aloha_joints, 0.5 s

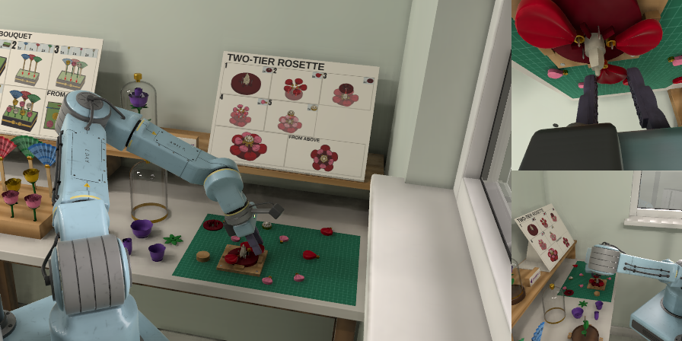R joints 110 -70 108 122 -87 -44 10, 515 92 45, 31 -33 -89, 73 69 0, 32. Torso joints 460. Camera -261 -729 775, 61 67 -42, 75 -66 5
[1.925, -1.224, 1.881, 2.136, -1.511, -0.764, 0.175, 0.44, 0.460]

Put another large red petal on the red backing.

[1.933, -1.242, 1.906, 2.136, -1.476, -0.747, 0.143, 0.31, 0.460]
